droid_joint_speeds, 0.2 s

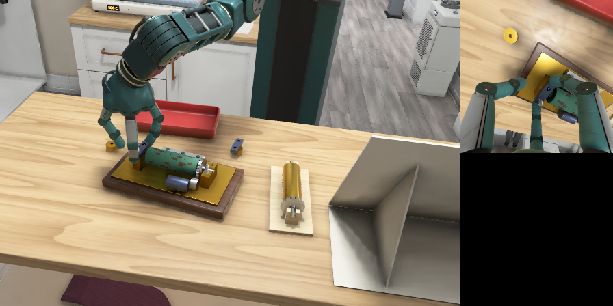R joints 6 44 52 -39 -87 -102, 608 -126 66, 0 0 -100, -9 100 0, 48, tips 0 -28 150, 30 17 152, -30 17 152. Torso joints 732. Base. Camera 1190 301 576, -75 -29 -59, -40 92 6

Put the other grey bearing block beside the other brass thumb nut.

[0.00, 0.00, 0.04, 0.00, -0.03, -0.02, 0.78, 0.000, 0.000, 0.000, 0.000, 0.000, 0.000, 0.000, 0.000, 0.000, 0.000, 0.000, 0.000, 0.00]
